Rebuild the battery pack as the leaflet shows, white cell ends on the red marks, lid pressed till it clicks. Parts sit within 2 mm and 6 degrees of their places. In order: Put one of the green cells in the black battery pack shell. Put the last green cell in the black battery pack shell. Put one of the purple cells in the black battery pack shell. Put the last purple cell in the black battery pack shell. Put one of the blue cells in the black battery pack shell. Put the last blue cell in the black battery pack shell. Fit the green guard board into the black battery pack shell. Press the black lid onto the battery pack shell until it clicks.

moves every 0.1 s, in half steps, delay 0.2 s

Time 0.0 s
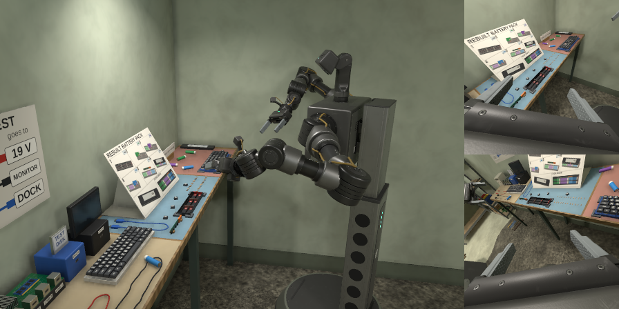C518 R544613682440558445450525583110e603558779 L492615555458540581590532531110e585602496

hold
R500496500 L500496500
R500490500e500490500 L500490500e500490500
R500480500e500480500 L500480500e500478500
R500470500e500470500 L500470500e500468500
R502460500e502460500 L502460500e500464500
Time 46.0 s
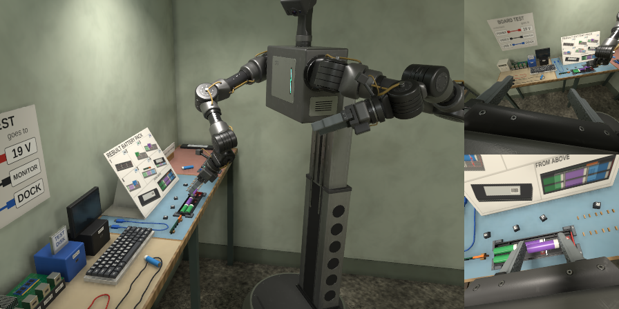C518 R457659616437577511517500599064e473565642 L555558480411540522536532588110e661546511

R502514488
R500506498
hold
R500500500500500502500
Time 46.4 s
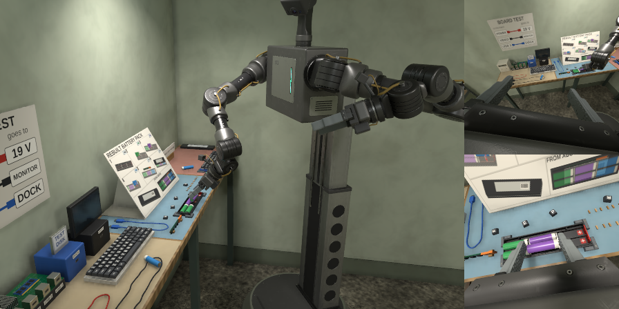C518 R458662608432572513519499598064e482568633 L555558480411540522536532588110e661546511

hold
hold
hold
hold
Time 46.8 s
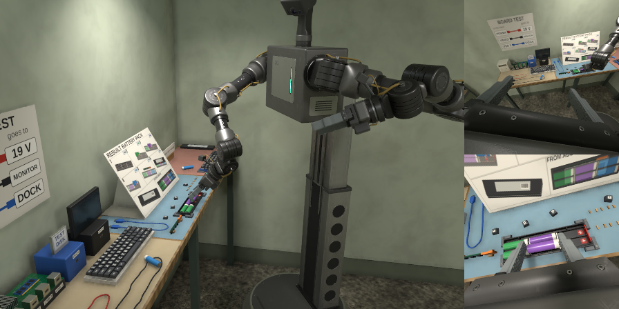C518 R458662608432572513518500598064e482569633 L555558480411540522536532588110e661546511

R500512502
R500522502
R500524502e502526514
R498520502e500524516
R498512502
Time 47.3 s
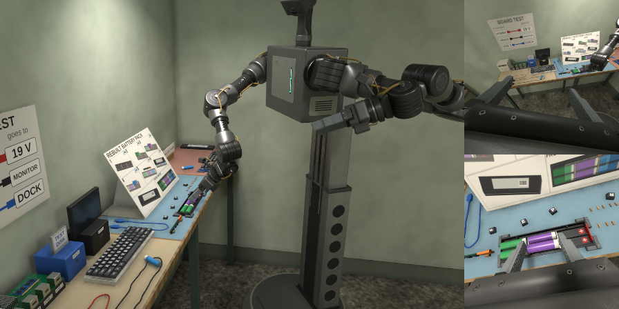C518 R458665608432572513518500598064e483571633 L555558480411540522536532588110e661546511

hold
hold
hold
R500500500500500500510 L478518504502492498469
R500496504500500500509 L454538509502484496500
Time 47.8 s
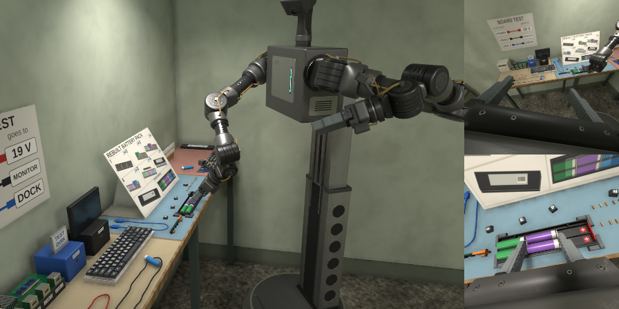C518 R458667608432572513518500598064e484574635 L555558481411540522536532588110e661546511

R496476512500498500500 L428560513504474496500
R491456528500494498500e462458517 L410574518506468494500
R477460564500488498500e439450543 L402580520506464494500e459542467
R466472603500484498500e424456579 L398584520506462494500e447536453
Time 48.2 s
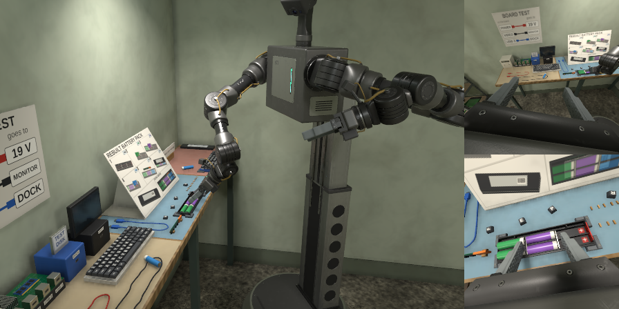C518 R458665609431572513518500598073e482572636 L546566482410542513527530592082e659551510

R462488623500480498500e424466603 L400582522506464494500e433526443
R462496623500480496500e432466611 L402578522508466494500e421514434
R472500597500486496500 L426560517506472496500e429508445
R481498562500490498500e467486575 L452542509504480498500e447494459
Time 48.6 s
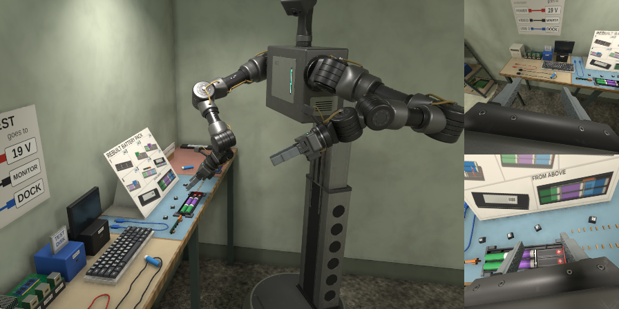C518 R452658628431573504506500600073e468563650 L525584485411546492504524597079e647558501

R487496544500492500500e475496574 L468534505502486498500e453478461
R489498544500492500500e478496578 L470532505502488498500e447466459
R487500546500492498500e482490580 L466528507502486498500e431432447
R483502552500492498500e482482586 L460530507504486498500e395402434
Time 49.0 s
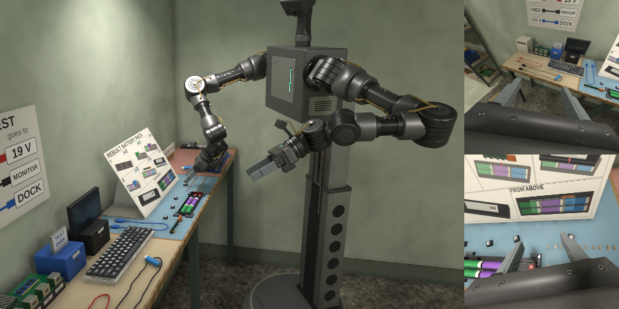C518 R447658644432574498497500600073e459560669 L512594488415548479488521597079e634557490

R479502560500490498500e482470592 L452540511504484498500
R477500564500488498500e486460596 L446546513504482498500
R481498564500488498500e494466618 L446544509504480498500e351478469
R483496566500488498500e513488650 L448544509506480500500e372508484
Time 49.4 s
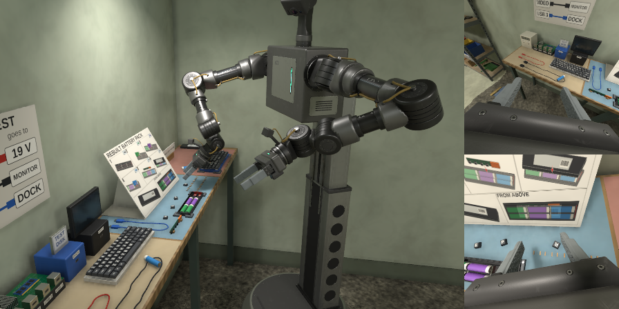C518 R445658653433574495492500600073e455556687 L505600489418550473480519596079e613540478

R481496568498488498500e529504659 L450542513506482500500e390526496
R479496570498486498500e537502639 L448542515504482500500e398532504
R475496572498486500500e542496617 L442546513504480500500e406540510
R470496589498482498500e556496627 L426562511506474498500e400554522
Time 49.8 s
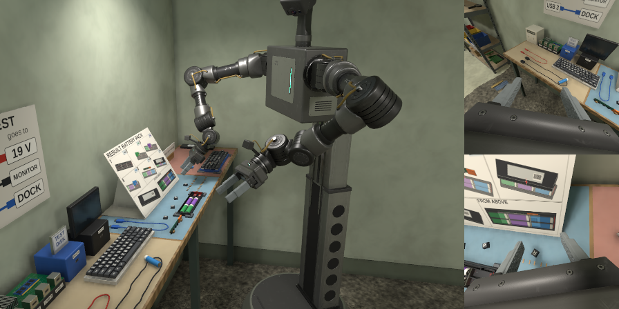C518 R440658669435575489483499599073e457553716 L492611491423552463465515593079e584539474

R466498601500480498500e575496637 L414574514508470498500e391564532
R468498603500480498500e580500622 L404578518510466500500
R474498593498484500500e574500597 L402578520510466500500
R481498566498488500500e555504563 L406580518510464500500
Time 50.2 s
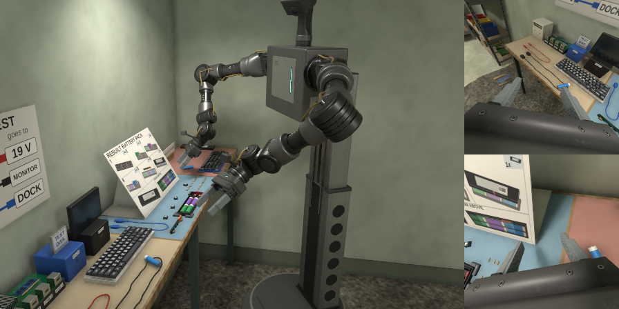C518 R435657685438576483473500596073e469553743 L479622494430554453452512587079e562551478

R489498540500492500500e535506535 L408582516510464500500
R494498518e518502518 L406586514510466500500
L410582514508468502500
L420572516508472502500
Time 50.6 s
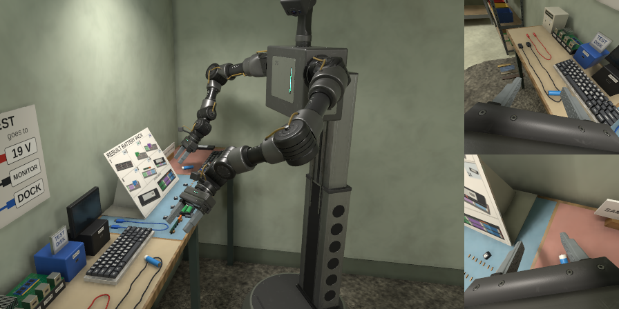C518 R429657702440576476463500593073e481553758 L458639498443557441431506572079e542573494

L436558515506480502500
L460540507502488502500
L478528502500494502500
L490514496
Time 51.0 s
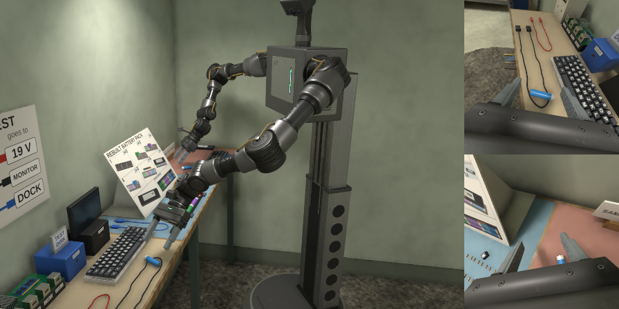C518 R429657703440577476462500593073e482553759 L439658501459562433415501553079e525585517

R500498498
hold
hold
hold
